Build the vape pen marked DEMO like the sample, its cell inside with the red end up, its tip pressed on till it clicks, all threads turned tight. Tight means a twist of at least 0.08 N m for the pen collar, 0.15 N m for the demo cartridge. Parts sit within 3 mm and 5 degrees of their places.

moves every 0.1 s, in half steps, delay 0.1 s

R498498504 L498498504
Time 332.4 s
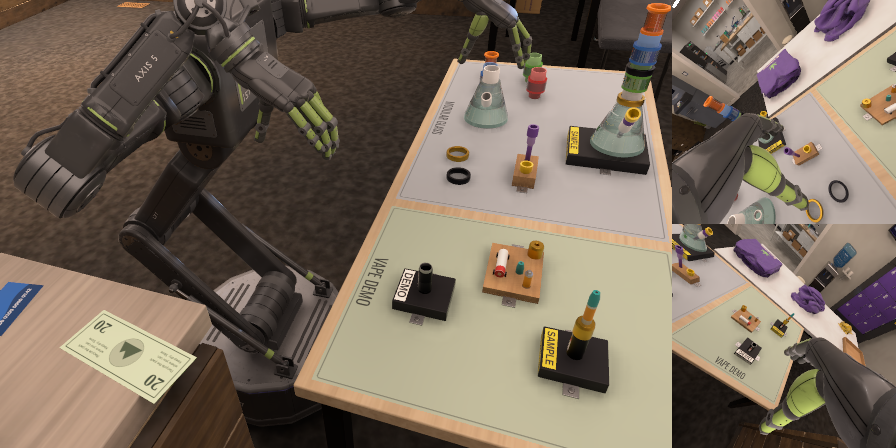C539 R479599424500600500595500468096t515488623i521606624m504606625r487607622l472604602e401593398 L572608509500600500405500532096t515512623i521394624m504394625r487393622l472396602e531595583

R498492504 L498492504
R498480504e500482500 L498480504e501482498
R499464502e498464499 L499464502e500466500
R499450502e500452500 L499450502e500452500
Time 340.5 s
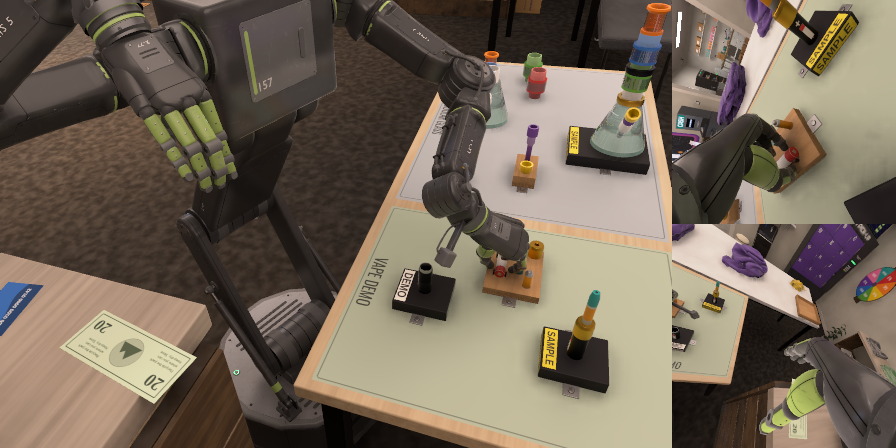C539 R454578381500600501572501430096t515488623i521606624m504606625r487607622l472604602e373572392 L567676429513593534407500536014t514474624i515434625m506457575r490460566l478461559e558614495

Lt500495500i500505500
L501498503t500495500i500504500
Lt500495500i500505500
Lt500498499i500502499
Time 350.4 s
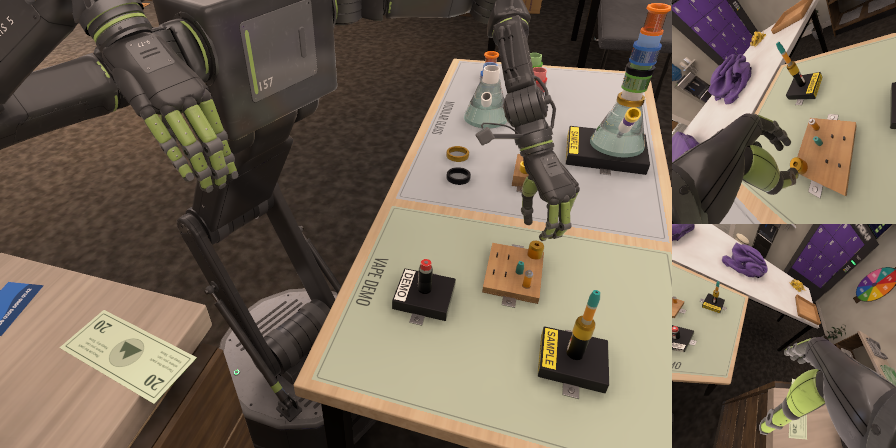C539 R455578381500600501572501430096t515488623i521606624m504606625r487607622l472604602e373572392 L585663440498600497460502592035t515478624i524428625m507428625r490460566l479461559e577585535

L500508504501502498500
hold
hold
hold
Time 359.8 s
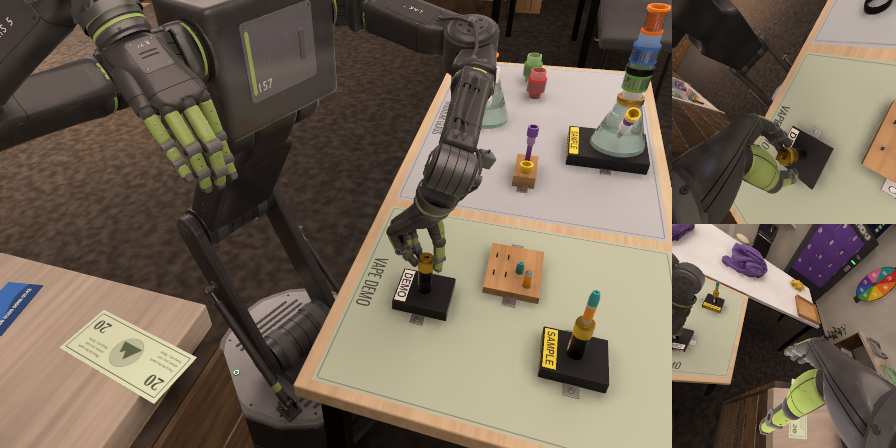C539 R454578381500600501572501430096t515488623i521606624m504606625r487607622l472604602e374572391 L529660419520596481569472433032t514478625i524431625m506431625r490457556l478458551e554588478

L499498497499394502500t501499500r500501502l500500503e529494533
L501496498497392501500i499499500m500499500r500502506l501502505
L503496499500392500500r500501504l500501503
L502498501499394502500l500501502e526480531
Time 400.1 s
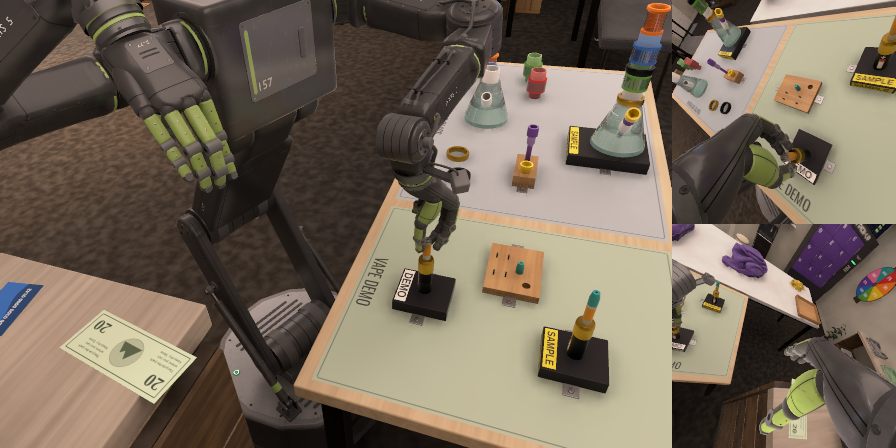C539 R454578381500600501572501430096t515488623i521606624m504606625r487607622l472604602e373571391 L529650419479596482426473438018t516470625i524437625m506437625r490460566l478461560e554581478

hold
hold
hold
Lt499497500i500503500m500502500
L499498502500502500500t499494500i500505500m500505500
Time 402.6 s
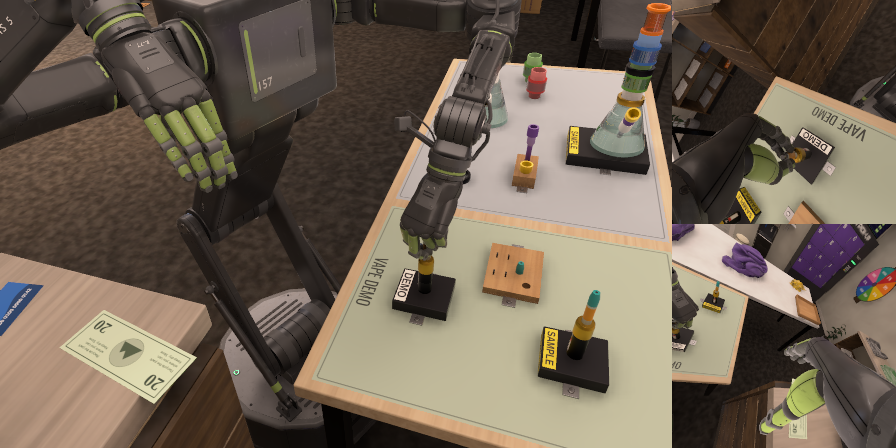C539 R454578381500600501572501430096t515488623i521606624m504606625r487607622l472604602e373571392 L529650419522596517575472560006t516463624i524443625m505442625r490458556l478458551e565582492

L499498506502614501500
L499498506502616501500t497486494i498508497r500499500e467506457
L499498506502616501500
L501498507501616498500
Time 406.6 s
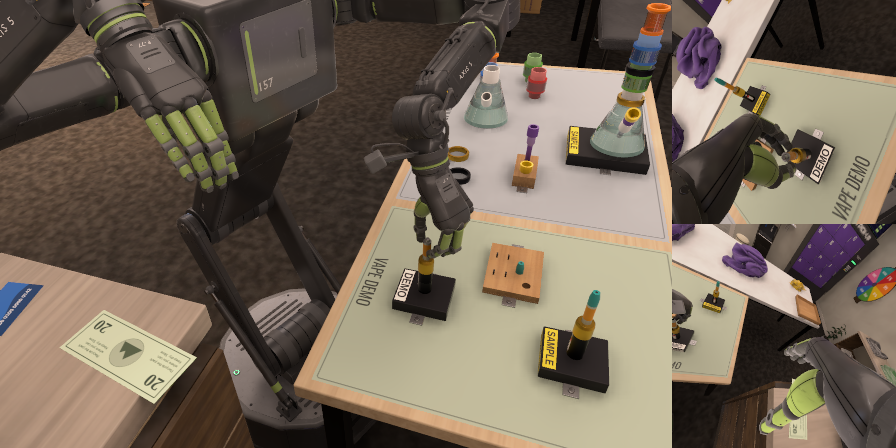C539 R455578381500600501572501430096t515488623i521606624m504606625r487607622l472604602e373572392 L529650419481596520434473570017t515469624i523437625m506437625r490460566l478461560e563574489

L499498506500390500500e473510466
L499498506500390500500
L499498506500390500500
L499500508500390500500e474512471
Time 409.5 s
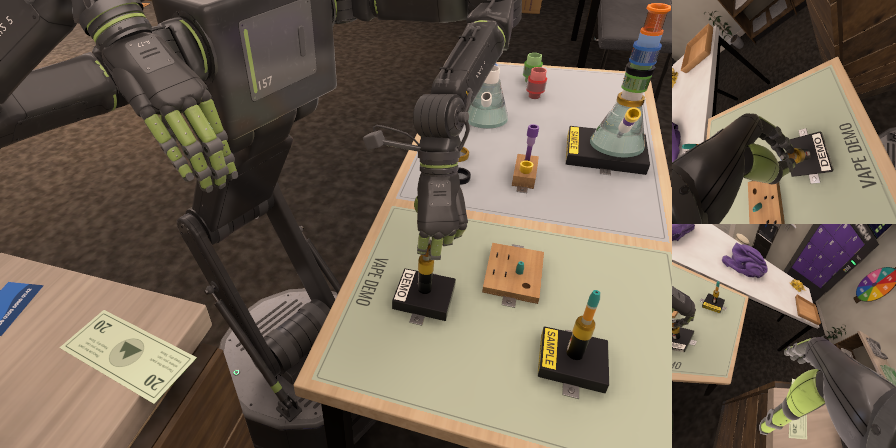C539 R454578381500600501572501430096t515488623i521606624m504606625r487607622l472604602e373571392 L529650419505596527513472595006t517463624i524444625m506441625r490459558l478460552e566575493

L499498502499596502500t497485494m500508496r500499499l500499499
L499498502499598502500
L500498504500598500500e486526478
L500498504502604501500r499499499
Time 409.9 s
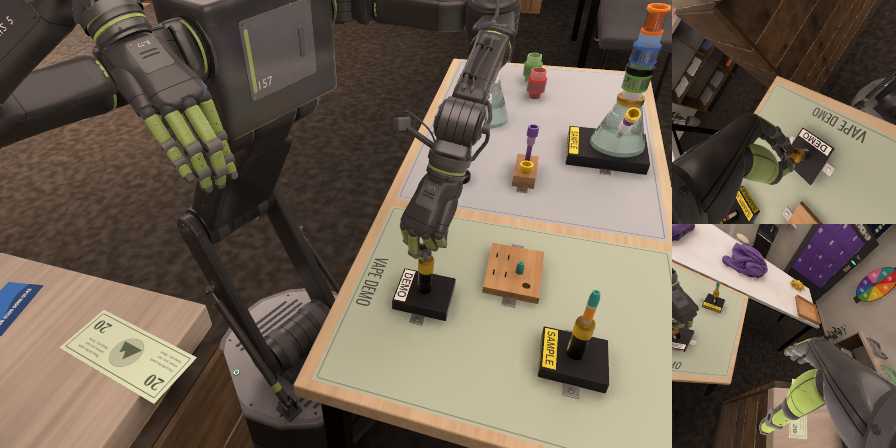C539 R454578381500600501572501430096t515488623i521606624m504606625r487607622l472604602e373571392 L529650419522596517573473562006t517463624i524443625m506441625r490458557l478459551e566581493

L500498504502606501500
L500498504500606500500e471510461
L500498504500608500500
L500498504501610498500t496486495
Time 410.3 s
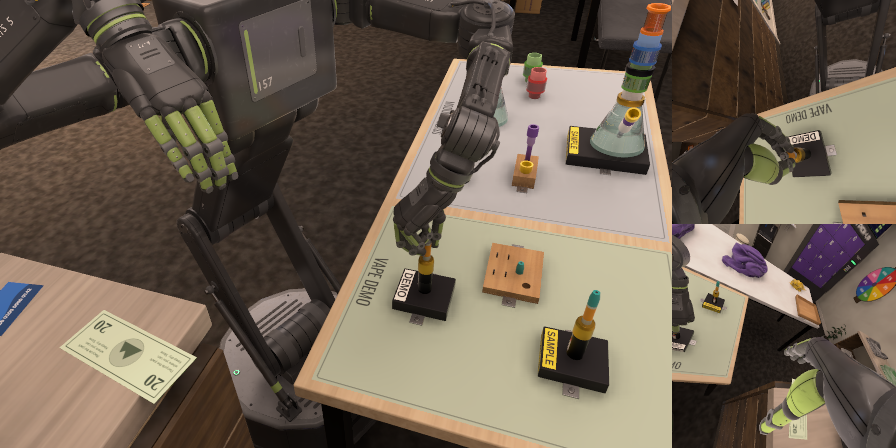C539 R455579381500600501572501430096t515488623i521606624m504606625r487607622l472604602e373571392 L529650419527596496596472491006t517463624i524442625m506440625r490458556l478458551e561585486

L501498507503606499500e465500460
L501498507503608499500t492488495i498508497
L503498508501608498500e471488467
L506498507501608498500
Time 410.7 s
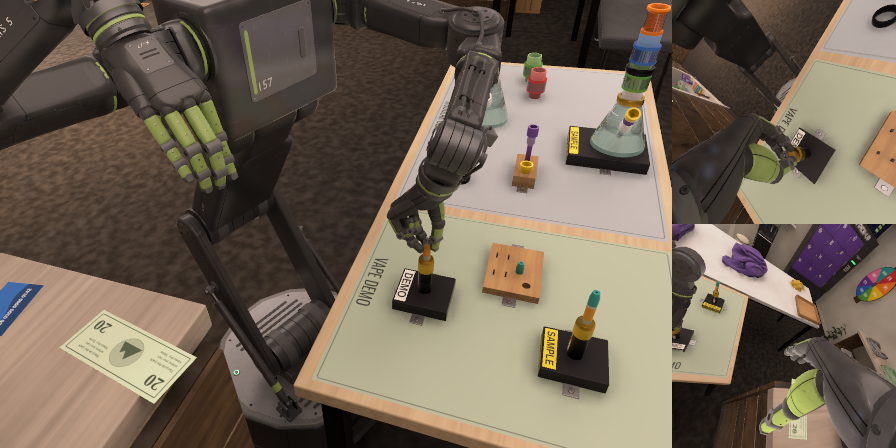C539 R454579381500600501572501430096t515488623i521606624m504606625r487607622l472604602e373571392 L529651419517596478559472424004t520462624i524441626m505444624r490458556l478458551e555585479

L504496506501586498500t490488495i498510496m501503498
L504496506500544500500m501501499
L504496506500514500500
Lm500499500
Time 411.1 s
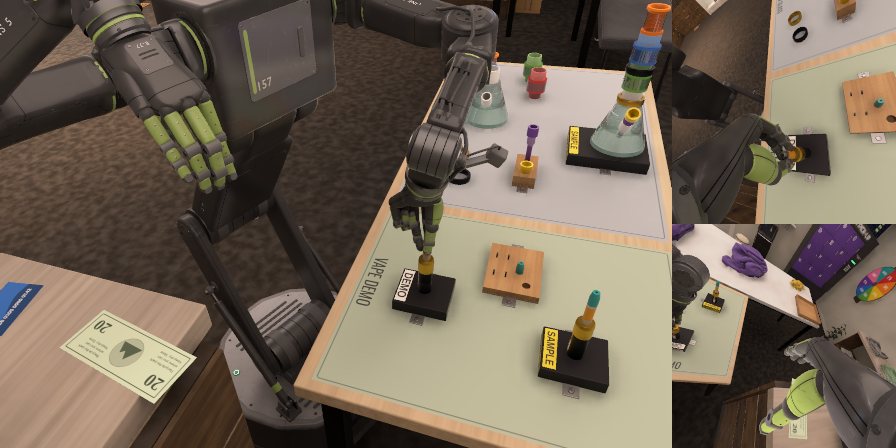C539 R454579381500600501572501430096t515488623i521606624m504606625r487607622l472604602e373571392 L528651419504596473515472405003t512462623i524440625m506446623r490458556l478458551e552584476

Lt500488496i498511496
Lt503494498i499506498m500499500
Lt502500500i500501500m501500500
L503494503500490500500t502503500i500497500m500498500
L503494503500478500500t502504500i500495500m500496500
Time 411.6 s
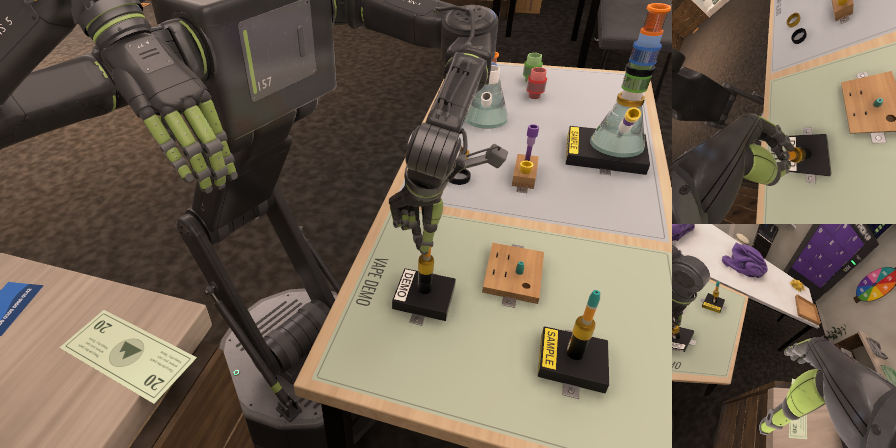C539 R454578381500600501572501430096t515488623i521606624m504606625r487607622l472604602e373571392 L528651419504596473515473405004t509462623i525440625m506446623r490458556l478458551e552584476

L503494503498460499500t502507501i500494500m500492501r500501502l500500501e505498504
L501494503498440499500t504508501i499497500m500490502r500501504
L499492502500422500500t504506501m501491502l501502505
L498492499500408500500m500496501r500501506l501501503e516504518
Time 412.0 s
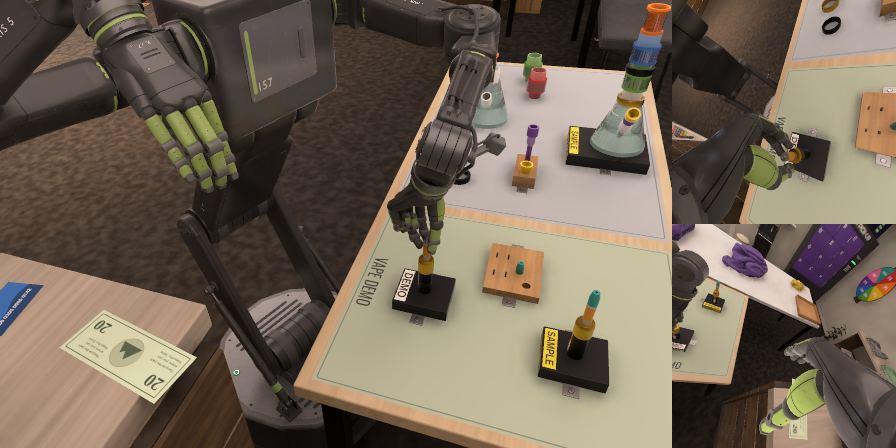C539 R455578381500600501572501430096t515488623i521606624m504606625r487607622l472604602e374571391 L529650419514596476546472416019t512470624i524435625m506437624r490459559l478459552e553584477

L500492500500402500500t502500500l501502504e521500522
L500492500499400502500m500501500r500501505l501502503e526498529
L503494499497400501500r500500502e529498533
L506498501500400500500r500500502l500500502
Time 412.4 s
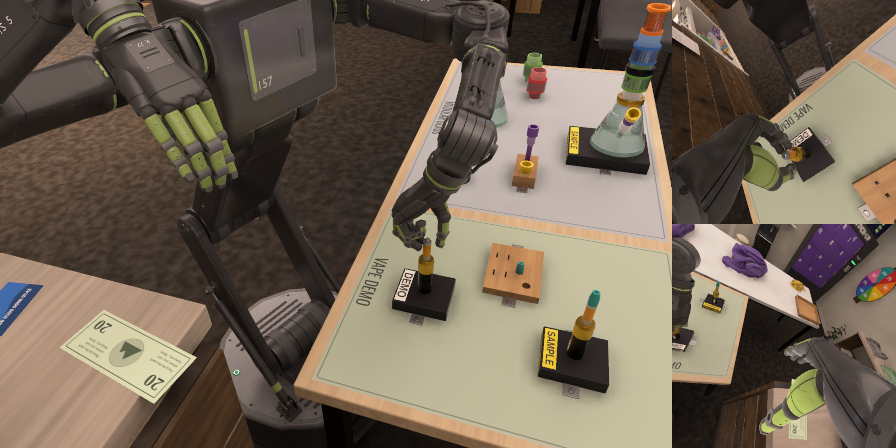C539 R455578381500600501572501430096t515488623i521606624m504606625r487607622l472604602e373571392 L530649419526596491591472469021t515471624i524435625m506435625r490460565l479462558e558584482

L507500499509402504500
L506504496524408515500e503506503
L507506494532410525500i500501500m500501500
L509506495532412532500l500500501
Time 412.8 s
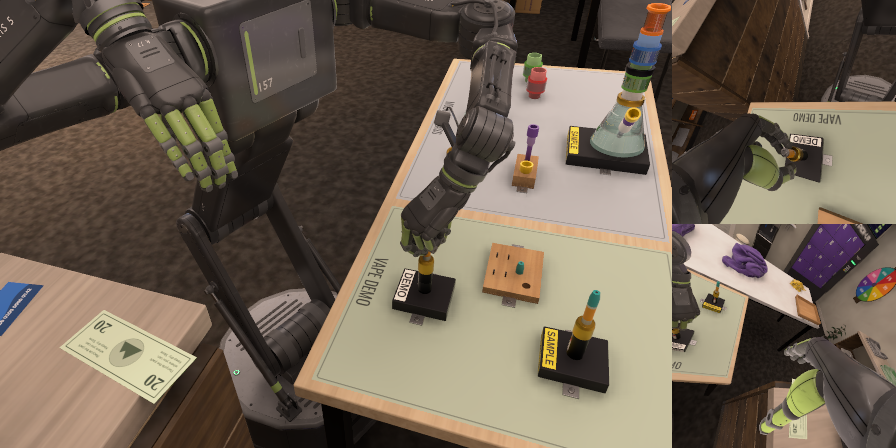C539 R454578382500600501572501430096t515488623i521606624m504606625r487607622l472604602e373572391 L530649419516596521591477534021t515471624i524434625m506435625r490460566l478461559e562585487

L512508499529412539500
L512508503521414542500i500501500e526536551
L510508507515412546500e535534570
L507508510508412547500e537538589
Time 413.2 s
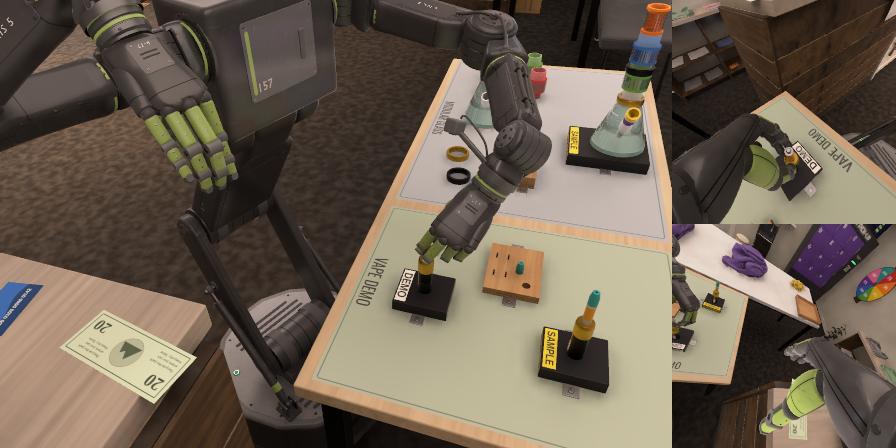C539 R455578381500600501572501430096t515488623i521606624m504606625r487607622l472604602e374572391 L531651419468588534556489582020t515471624i524435625m506435625r490460566l478461560e565592493

L506508511499414546500e533542602
L504506511494416543500e525540605
L502506510494434534500e514534583
L501504507495468517500e505518544
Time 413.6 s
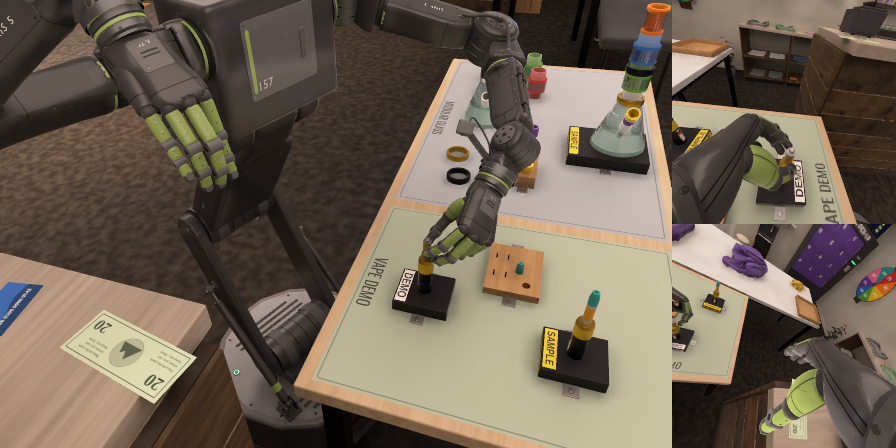C539 R455578382500600501572501430096t515488623i521606624m504606625r487607622l472604602e373571392 L530652419429570500499499600020t515471624i524436625m506435625r490460566l478461560e572600514

L499498502498492505500
hold
hold
Lt500497500i500505500m500504500
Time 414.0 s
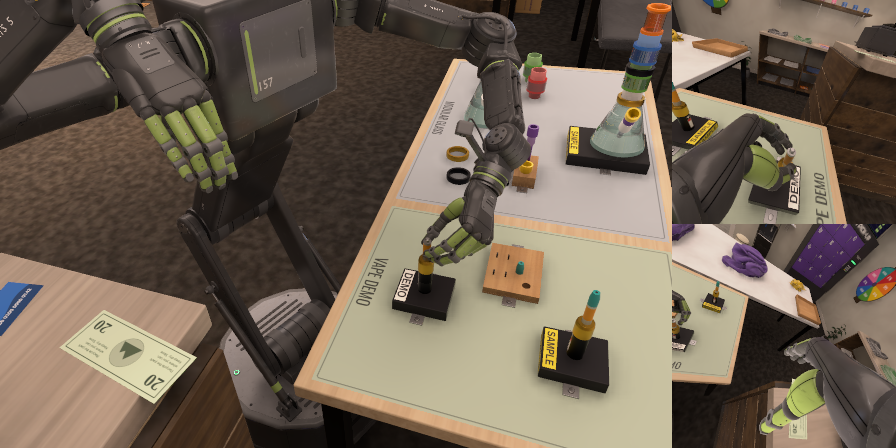C539 R454579381500600501572501430096t515488623i521606624m504606625r487607622l472604602e373572392 L530652419426566493491500600020t515471624i524436625m506435625r490460566l478461560e572602520

hold
Lt500497500i500505500m500504500
L501498503t500497500i500505500m500504500
Li500505500m500504501
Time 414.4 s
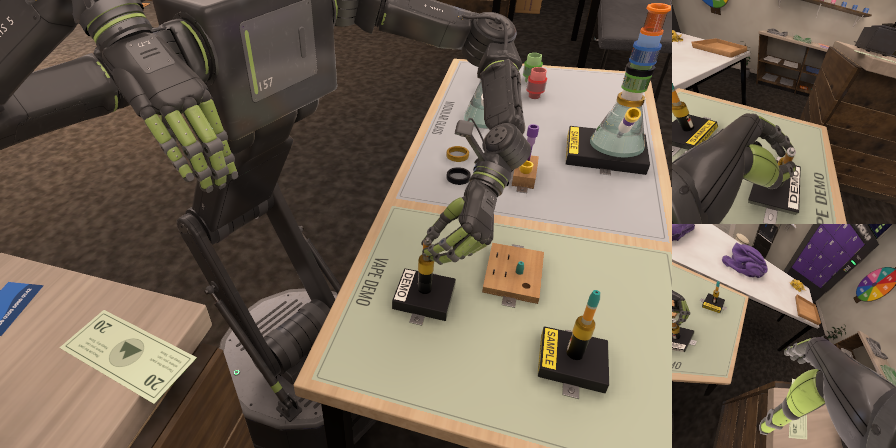C539 R455578381500600501572501430096t515488623i521606624m504606625r487607622l472604602e373572392 L530652419426566493491500600012t515468624i524441626m506440625r490460566l478461560e572602520

Lt500497500i500501499m500504500
Lt500501500m500505500
Lm500506499
Lt501485495i498510497m499507496r500500499l501499499
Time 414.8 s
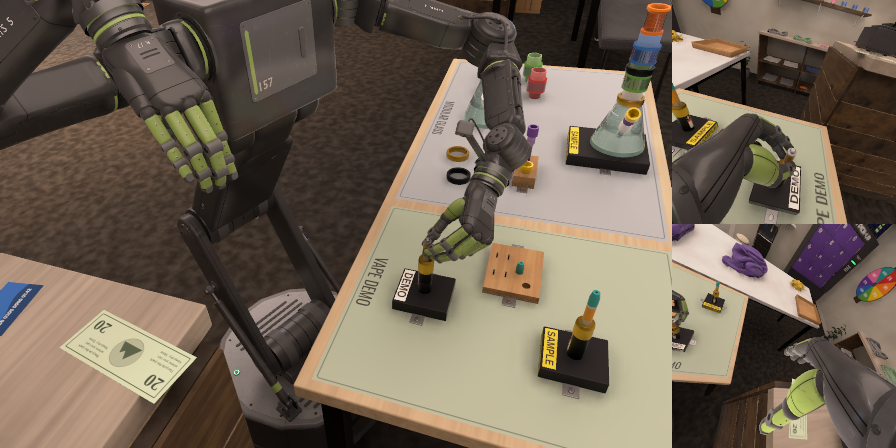C539 R455578381500600501572501430096t515488623i521606624m504606625r487607622l472604602e373572392 L530652419426567493491500600010t515468624i524441625m507444626r490460566l478461560e572602520

Lt504467486i496518494m499515491r500500497l501500497
Lt507454473i495525488m498522485l501500497
Lt507456474r500500497l501500497
L498498504500506500500r500500497l501499497
L500500500501518498500m497523485
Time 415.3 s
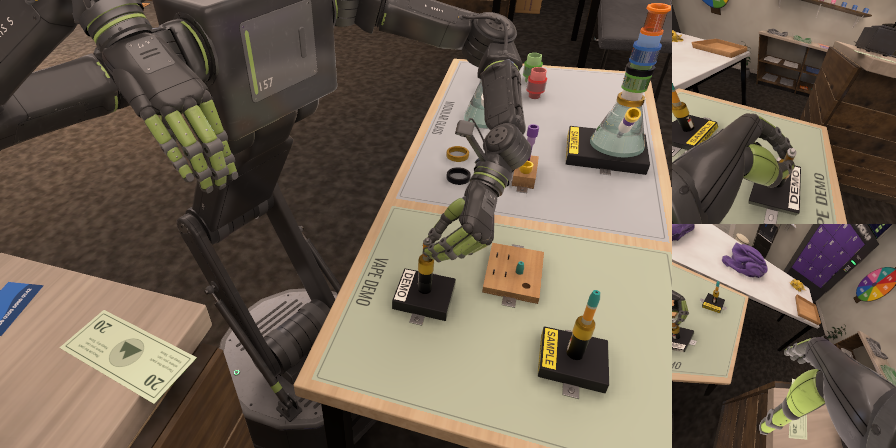C539 R455578381500600501572501430096t515488623i521606624m504606625r487607622l472604602e373572392 L530652419426566493491501600005t514464624i523444625m507444625r490460563l479461557e572602520

L501500498501530498500r500500497l500500498
L499502497500534500500l500500498
L498502499500534500500r500499497l500500498
L498500499500534500500
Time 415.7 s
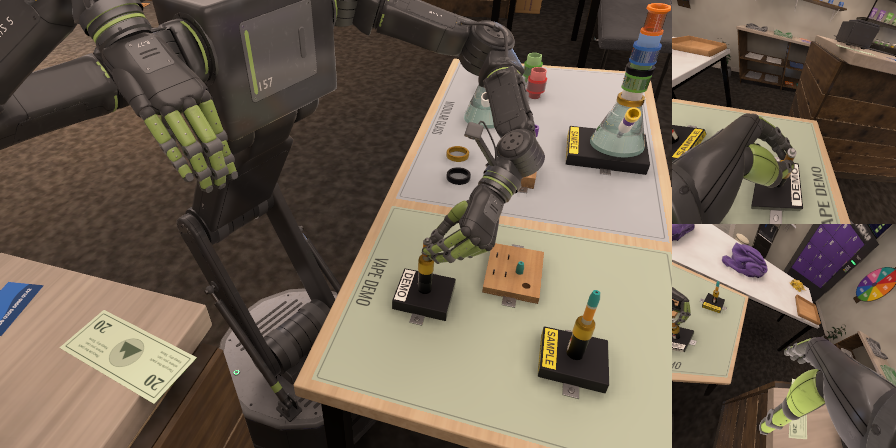C539 R454578381500600501572501430096t515488623i521606624m504606625r487607622l472604602e373572392 L530652419426567507510501600005t514465624i523444625m506445625r490460560l479460554e570605513

L498500499500534500500m498522486r500499498l500499498
L497500501500534500500
L497500501501534498500
L497500503501534498500t505455473m498520488r500499499l500499499
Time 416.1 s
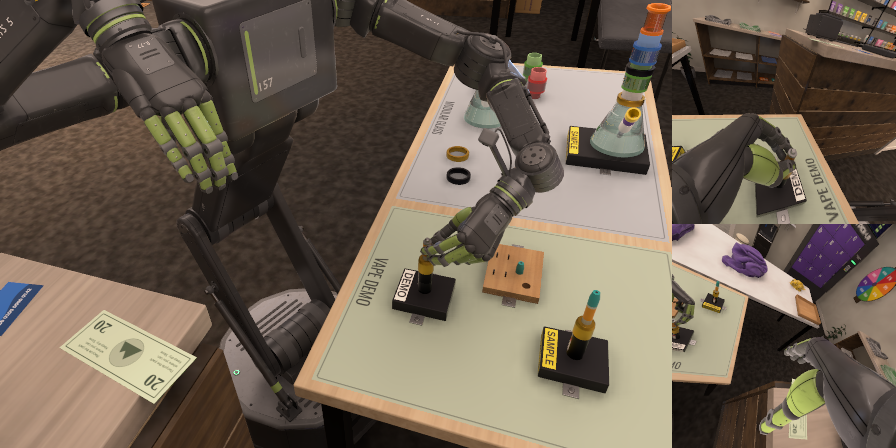C539 R454579381500600501572501430096t515488623i521606624m504606625r487607622l472604602e373572392 L530652418429566524533501594006t516466624i523444625m506446624r490459557l478459551e565606502

L497500503501536498500
L497500503501536498500
L496498505501528498500r499499499
L495500506500516500500
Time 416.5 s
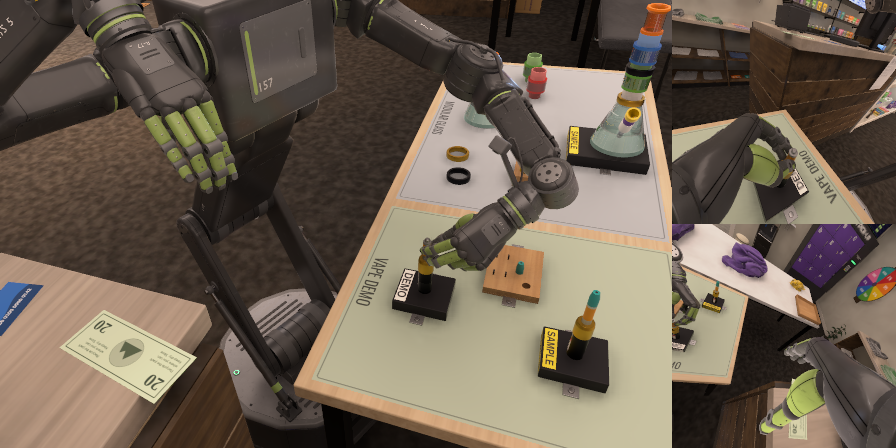C539 R455579381500600501572501430096t515488623i521606624m504606625r487607622l472604602e373572392 L530652417438567541556501583005t516464624i523444625m507446625r490458556l478459551e557605487

hold
hold
hold
Lt503475489i498514494m499512494
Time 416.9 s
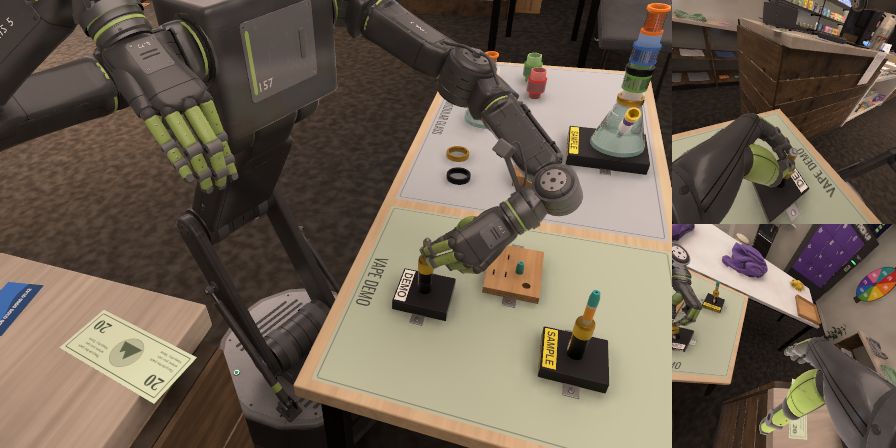C539 R455579381500600501572501430096t515488623i521606624m504606625r487607622l472604602e373572392 L530652417440567544561502579003t515463623i523444625m507446625r490457556l478458550e554604483

Lt504504502i500501500m500501500
Lt504508502i500498500m500497500
Lt503510502i499496500m500495500
Lt504514502i500493500m500489501r500501502l500501501
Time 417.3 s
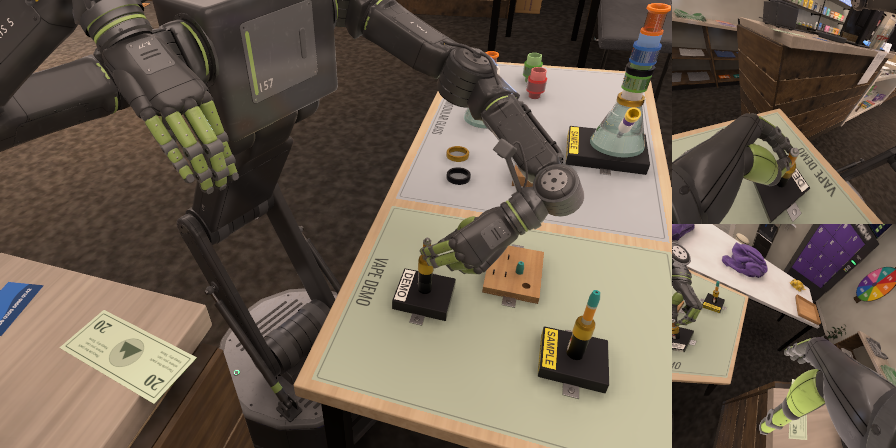C539 R455579381500600501572501430096t515488623i521606624m504606625r487607622l472604602e373572392 L531652417441567545561501579001t512460622i523442626m507446624r490457556l478458550e554604483

Lt504512502i500492500m500489501r500501504l500501503
Lt501506501i501495500m499493501r501503505l501502506
Lt499500500i501499500m499498500r500501506
Lm499501500r500500504l500500502
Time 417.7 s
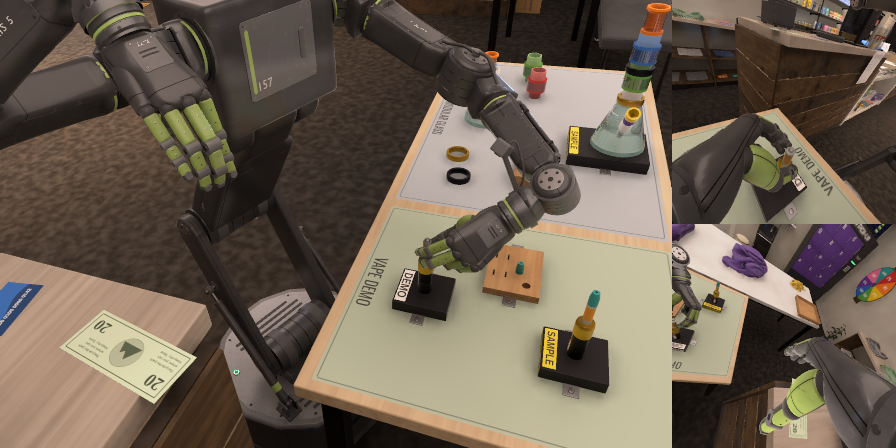C539 R454578382500600500572500430096t515488623i521606624m504606625r487607622l472604602e373572392 L530652418441567545562501579025t516474624i523434625m507434625r490459559l478460554e554604483

L498496504t499498500m500501500r500499503l500500502
L499496506501490498500i500501500r500500502l501501502e521496522
L503498508501468498500r500500502l501501503
L504498511500452500500r500500502
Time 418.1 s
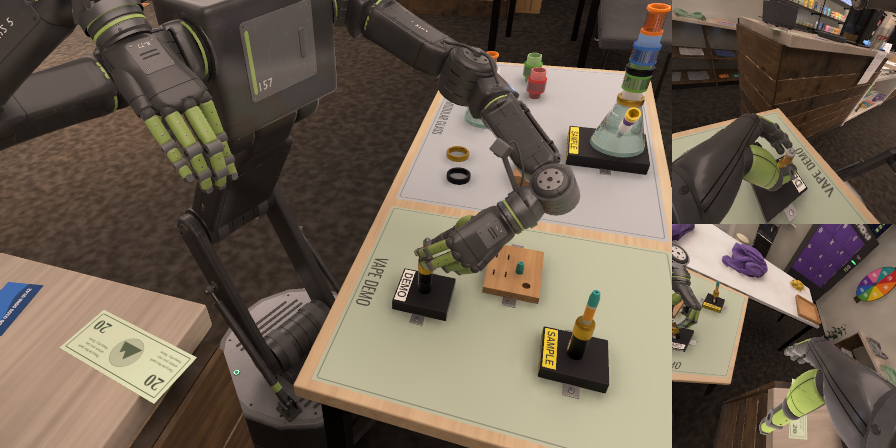C539 R454579381500600501572501430096t515488623i521606624m504606625r487607622l472604602e373572392 L530652418440567544559501581022t515472624i524435626m506435625r490459564l478461557e556604485

L503498512499442502500e559506607
L503496512497436501500e552496609
L501498512500434500500
L500498511500436500500
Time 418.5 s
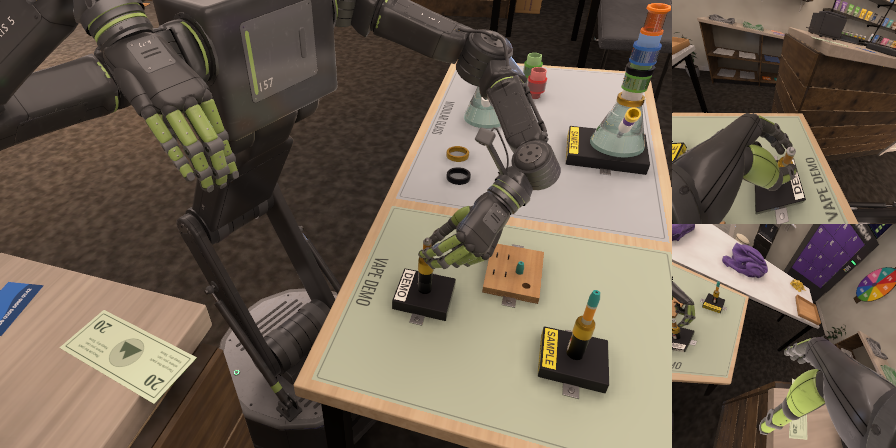C539 R455578382500600501572501430096t515488623i521606624m504606625r487607622l472604602e373572392 L530653419428567516522501597021t515472624i524435626m506435625r490459566l479461559e568605508

L497496507497458501500
L498494504497484501500
hold
L500498500500500500500
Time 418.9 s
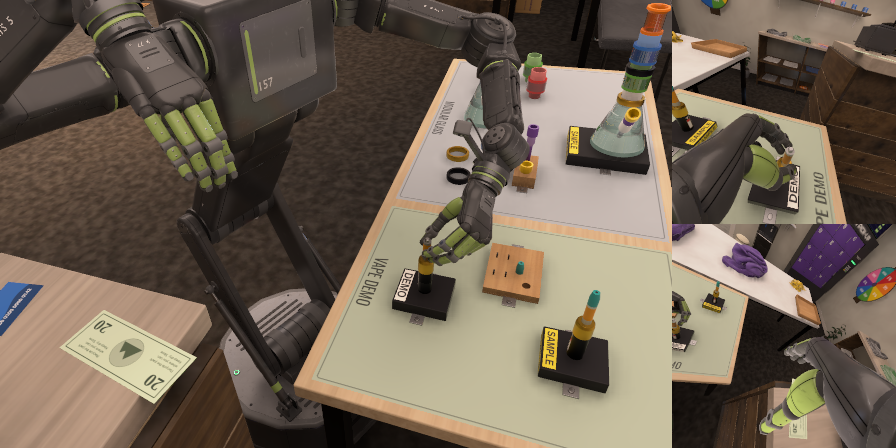C539 R454578382500600501572501430096t515488623i521606624m504606625r487607622l472604602e373572392 L530652419426567493491501600021t515472624i524435625m506435625r490459566l479461559e572602520

hold
Lt500495500i500505500m500505500
hold
L501498503t500495500i500506500m500506500
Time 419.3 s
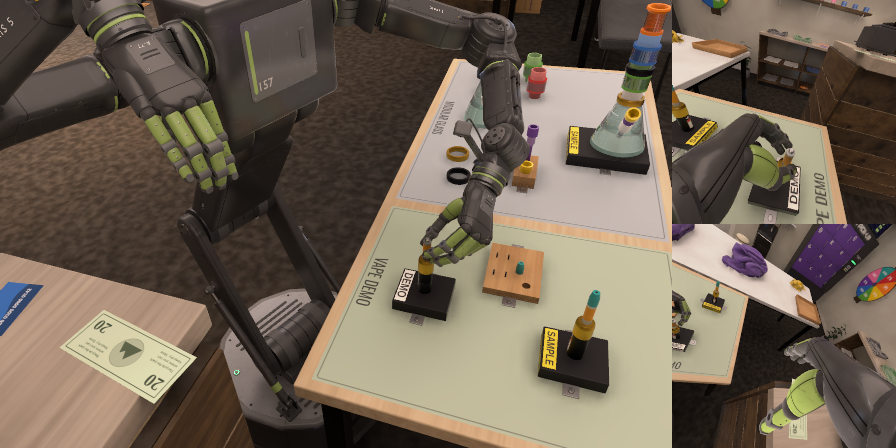C539 R455579381500600501572501430096t515488623i521606624m504606625r487607622l472604602e373572392 L530652419426567493491501600019t515471624i524436626m506436626r490459566l479461559e572602520

Lt500496500i500506500m500506500
Lt500501500i500506500m500506500
Lt500499500i500502500m500501500
Lt502482494i498508497m499507496r500500499l500499499
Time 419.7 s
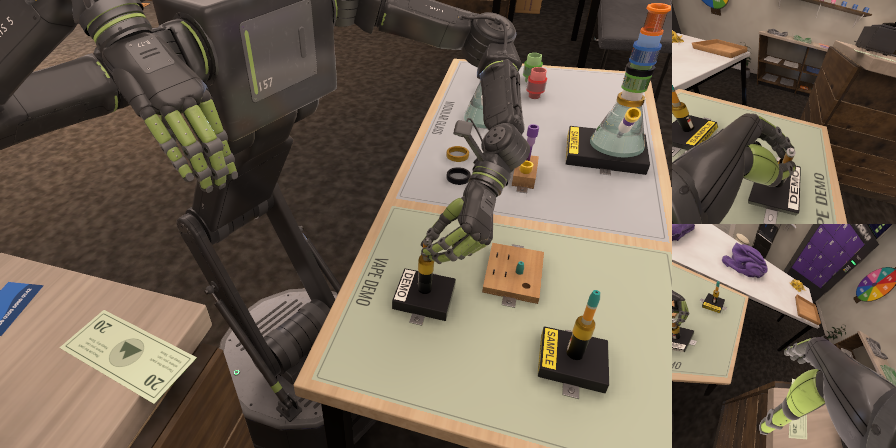C539 R455578381500600501572501430096t515488623i521606624m504606625r487607622l472604602e373572392 L530652419426567493491501600010t515468625i524443626m507443626r490459566l479461559e572602520

Lt504464483i496516492m499515491r500500497l500500498
Lt507453471i495523487m498522486l501500497
L500498500500512500500t507455472r500500497l501499497
L501498498500526500500r500500497l501499497
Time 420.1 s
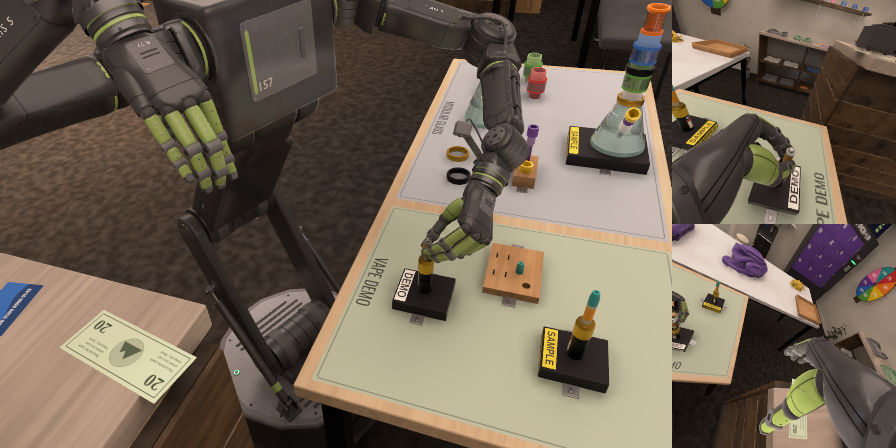C539 R454578381500600501572501430096t515488623i521606624m504606625r487607622l472604602e373572392 L530652419426567494492501600006t515465624i523444625m507444625r490459563l479461557e572602520

L501498498500532500500r500500497
L501498498500534500500r500500497l500500498
L501498498500534500500
L498498499500534500500r500499497l500500498e481498445
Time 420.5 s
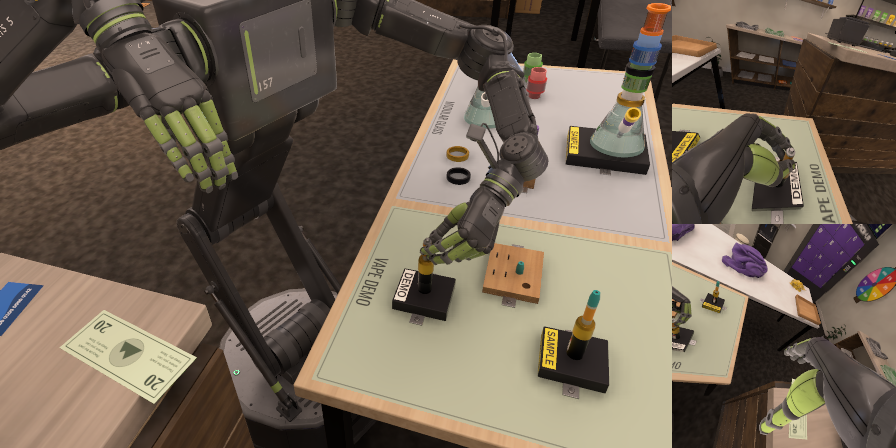C539 R455578381500600501572501430096t515488623i521606624m504606625r487607622l472604602e373572392 L530652419427567511516501599006t516465624i523444625m507444624r490459560l479460554e569605512

L498498499502532501500
L500498500502534501500t504455472i496522490m498520489r500499498l500499498
L499498502500534500500
L499496502500534500500t503454471i496521489m498519489r499499499
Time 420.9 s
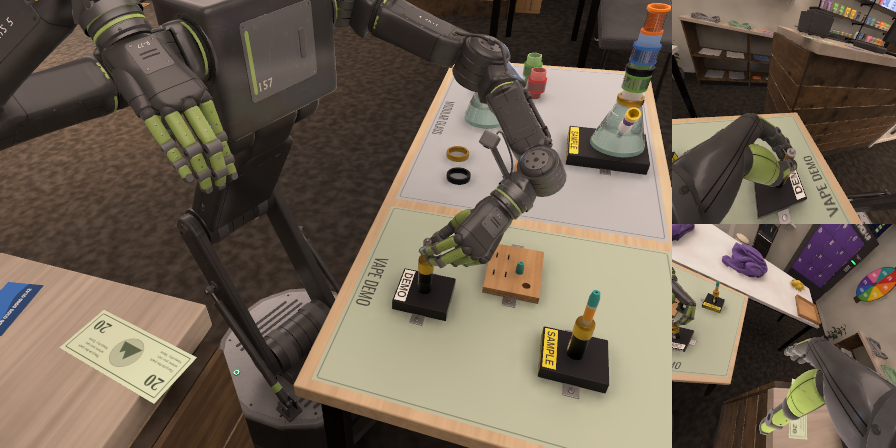C539 R454579381500600501572501430096t515488623i521606624m504606625r487607622l472604602e373572392 L530653418431567529540501592006t518466624i523445625m506445624r490459557l479459552e565605500

L499498502503534499500
L499498502503532499500
L498496504501522498500
Lt501454471i495520490m498518490r500499499l500499500
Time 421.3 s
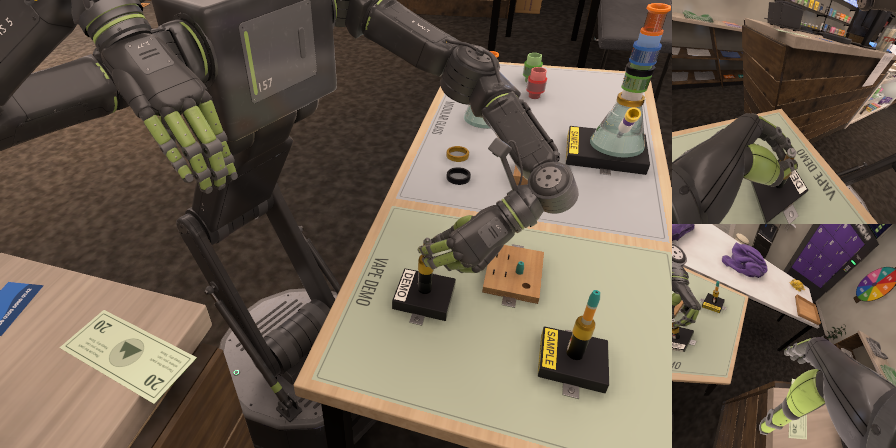C539 R454579381500600501572501430096t515488623i521606624m504606625r487607622l472604602e373572392 L529653418440567543559501581006t519467625i524445624m507446623r490458557l478459551e556605486

L501496507502504501500
hold
hold
Lt501460479i496516493m499514494
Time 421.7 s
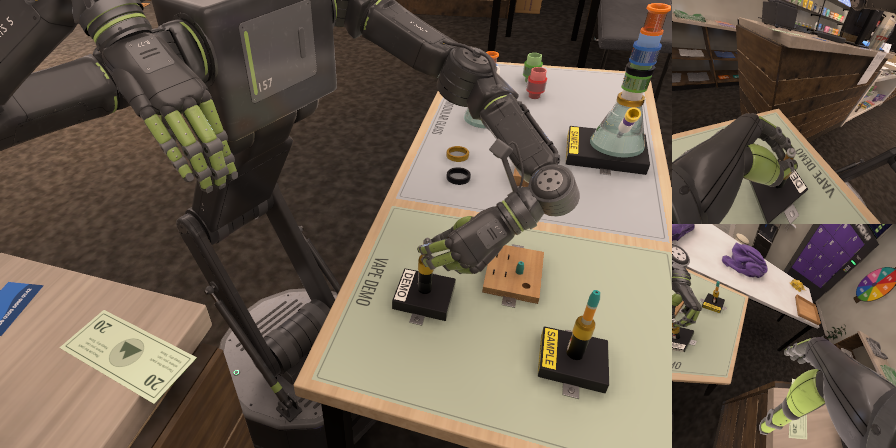C539 R454578381500600501572501430096t515488623i521606624m504606625r487607622l472604602e373571391 L529653418440567544561502579006t519466624i524445625m506445623r490457556l478458551e554604484

L503496508503500499500t499484495i498506498m500506498
Lt500501500i500499500m500499500
L503492503501502498500t500504500i500497500m500498500
L505472504499502497500t500506499i500496499m500496499
L512454508496498494500t499509499i500492499m500490500r500500503l500500502
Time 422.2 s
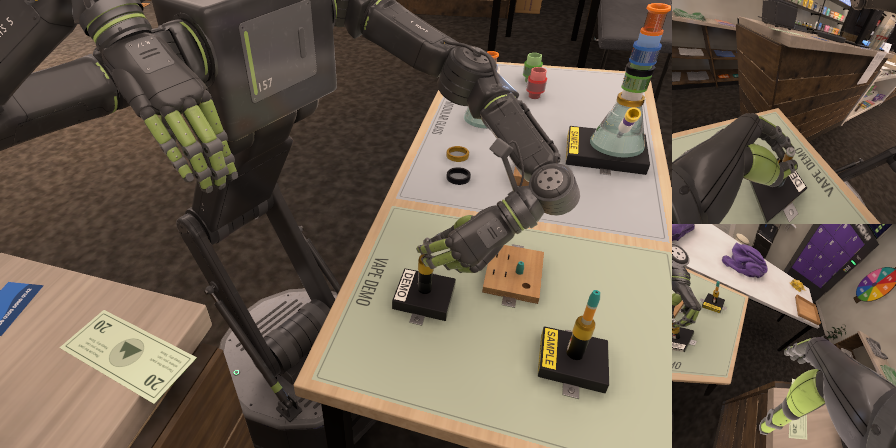C539 R455578381500600501572501430096t515488623i521606624m504606625r487607622l472604602e373572391 L530652418441567545561501579010t519468625i525442625m506443624r490457556l478458551e555604484

L539458515492492483500t498505500i500492500m500490501r500501504l501502505e546462540
L567474521485490474500t497501501i499495501m500495502r500504505l500501503
L581494525480488467500r500502505l501502505
L583508526477486463500i499501500r500499504
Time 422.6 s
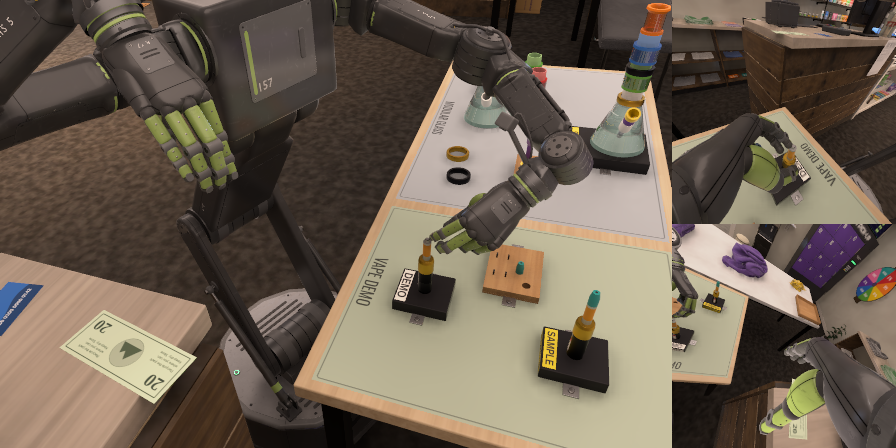C539 R455578381500600501572501430096t515488623i521606624m504606625r487607622l472604602e373572392 L538645420448576538558499581026t517474624i524433625m506433625r490459560l478460555e563597493

L583518526477486459500t499499500i500501500r500499503
L577524523477488459500r500500502l500500502e530482566
L575532524477486459500
L573540524476486461500r500501501
